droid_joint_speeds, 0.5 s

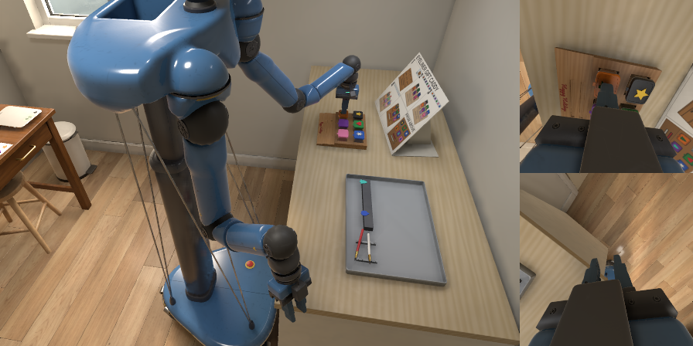R joints 40 -6 136 0 -114 0, 332 -427 960, 22 -18 -96, -64 -77 0, 28. L joints 46 32 75 0 -107 44, 452 605 905, 0 0 -100, 100 1 0, 0. Torso joints 697. Base. Camera 335 -897 1840, -14 73 -67, 99 17 -1

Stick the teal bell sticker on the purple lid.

[-0.01, 0.00, 0.00, 0.00, 0.00, 0.00, 0.71, -0.37, -0.31, 0.58, 0.01, -0.23, 0.37, 0.63, 0.000, 0.000, 0.000, 0.000]
